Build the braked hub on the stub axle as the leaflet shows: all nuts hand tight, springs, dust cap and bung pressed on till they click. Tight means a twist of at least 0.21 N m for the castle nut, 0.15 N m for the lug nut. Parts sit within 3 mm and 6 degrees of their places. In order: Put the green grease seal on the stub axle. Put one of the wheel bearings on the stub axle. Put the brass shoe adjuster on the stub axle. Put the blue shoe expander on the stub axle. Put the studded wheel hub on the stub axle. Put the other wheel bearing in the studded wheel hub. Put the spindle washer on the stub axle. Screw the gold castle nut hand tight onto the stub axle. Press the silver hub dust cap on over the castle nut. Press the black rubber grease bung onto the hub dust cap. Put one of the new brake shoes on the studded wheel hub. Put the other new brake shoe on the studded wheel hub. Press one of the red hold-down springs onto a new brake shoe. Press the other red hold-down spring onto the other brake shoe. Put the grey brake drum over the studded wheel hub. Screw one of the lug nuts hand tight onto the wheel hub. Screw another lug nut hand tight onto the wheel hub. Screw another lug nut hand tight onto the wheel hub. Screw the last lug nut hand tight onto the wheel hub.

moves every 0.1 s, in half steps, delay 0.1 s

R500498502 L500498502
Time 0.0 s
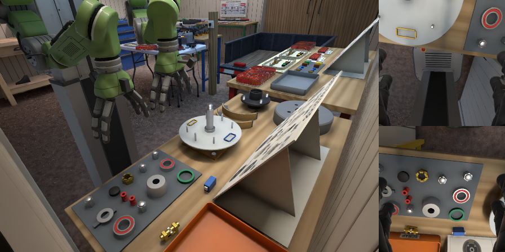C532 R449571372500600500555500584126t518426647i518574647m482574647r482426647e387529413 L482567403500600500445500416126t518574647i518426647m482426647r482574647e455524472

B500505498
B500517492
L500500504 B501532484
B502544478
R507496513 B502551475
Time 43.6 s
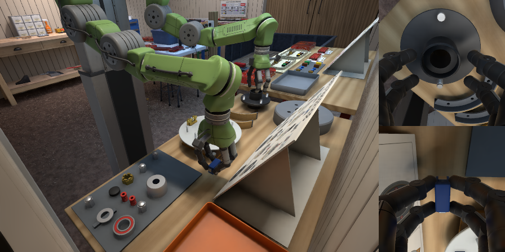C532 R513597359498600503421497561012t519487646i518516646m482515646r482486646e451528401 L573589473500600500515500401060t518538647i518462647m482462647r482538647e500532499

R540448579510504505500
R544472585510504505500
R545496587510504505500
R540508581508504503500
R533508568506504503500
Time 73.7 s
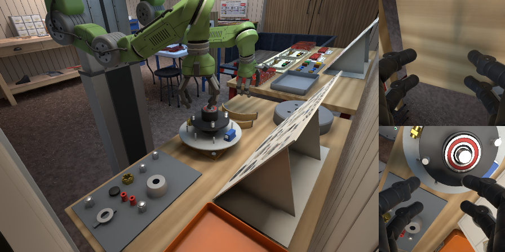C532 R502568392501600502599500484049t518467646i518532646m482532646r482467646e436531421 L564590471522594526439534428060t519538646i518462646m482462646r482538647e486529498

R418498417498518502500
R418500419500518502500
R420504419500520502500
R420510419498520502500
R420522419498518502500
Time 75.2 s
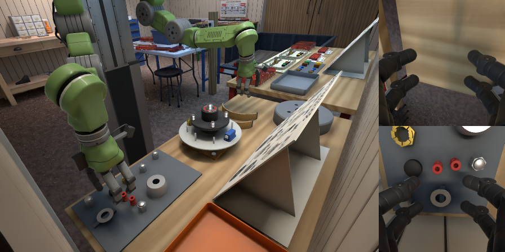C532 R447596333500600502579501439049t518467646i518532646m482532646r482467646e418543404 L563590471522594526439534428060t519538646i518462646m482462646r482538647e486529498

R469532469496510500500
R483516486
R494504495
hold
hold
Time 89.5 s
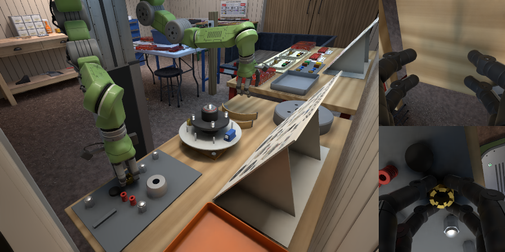C532 R448609357500600499445500584007t519487647i518510648m482512646r482490648e411535424 L563590471522594526439534428060t519538646i518462646m482462646r482538647e486529498

Rt500514494i500478489m500480491r500522489
R502494502r500520490
R504482504i500480490m500485493r500518492
R515462512m500486493
R530442523
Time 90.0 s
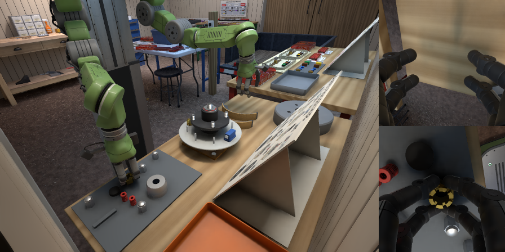C532 R448608358500600499445500584002t520491645i518509646m482506645r482493646e411535425 L563590471522594526439534428060t519538646i518462646m482462646r482538647e486529498

R545426535
R556414540
R562410545502500500500e510482497
R564408545e517488492
R564410545e521488488
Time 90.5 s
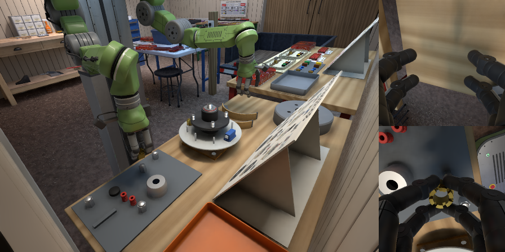C532 R460589366500600499445501584002t520491645i518509646m482506645r482493646e411530427 L563590471522594526439534428060t519538646i518462646m482462646r482538647e486529498

R564410545e528482485
R569418549
R575430554
R584452561
R590480564
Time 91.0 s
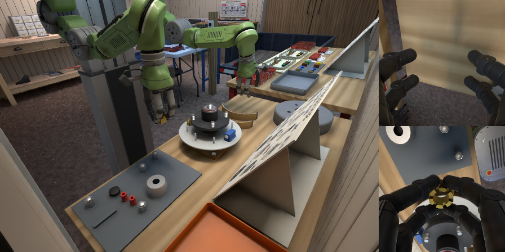C532 R477568378500600499445501584002t520491645i518509646m482506645r482493646e418525424 L563590471522594526439534428060t519538646i518462646m482462646r482538647e486529498

R594500568
R596508568
R592508566
R584506561
R569504549t498511495i501479490m501486493r501517492
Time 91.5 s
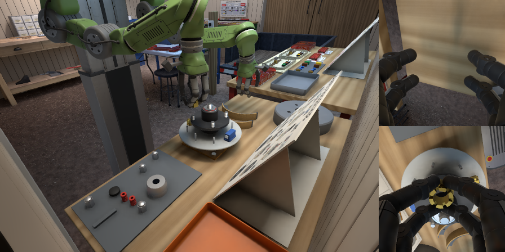C532 R501567396499600500445500584002t520491645i518509646m482506645r482493646e432525423 L564590471522594526439534428060t519538646i518462646m482462646r482538647e486529498

R549504535
R528502521i501480490m501486493r501517492
Ri501480490m501486493r501517492
Ri501480490m501486493r501517492
Ri501480490m501486493r501517492
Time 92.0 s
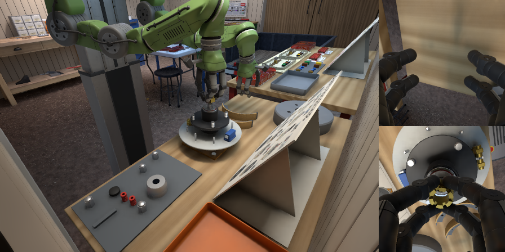C532 R513568404499600500445500584002t519491646i518509647m482506645r482493646e441525424 L564590471522594526439534428060t519538646i518462646m482462646r482538647e486529498

Ri501480490m501486493r501517492
R498500500i501480490m501486493r501517492
R498502502500502500500i502480490m502486493r502517492
R498504502i502480490m502486493r502517492
R496508502i502480490m502486493r502517492e500500500
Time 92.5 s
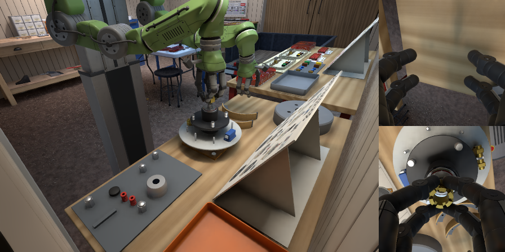C532 R513568404500600500446500584002t519491646i518509647m482506645r482493646e441525424 L564590471522594526439534428060t519538646i518462646m482462646r482538647e486529498

R496512500i502479490m502486493r502517492e500502500
R498514500i502479490m502486493r502517492e498504500
R498512500i502480490m502486493r502517492
R498508502i502480490m502486493r502517492
R498506502i502479490m502486493r502517492
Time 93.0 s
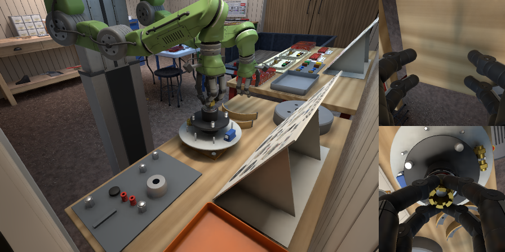C532 R513571404500600500446500584002t519491646i518509647m482506645r482493646e440526424 L564590471522594526439534428060t519538646i518462646m482462646r482538647e486529498

R496504500i502479490m502486493r502517492
R498502500500518498500i502479490m502486493r502517492
R498500500500552500500i502479490m502486493r502517492
R498500500500576500500i502479490m502485493r502516492
R498500500500584500500i502480490m502486493r502517492
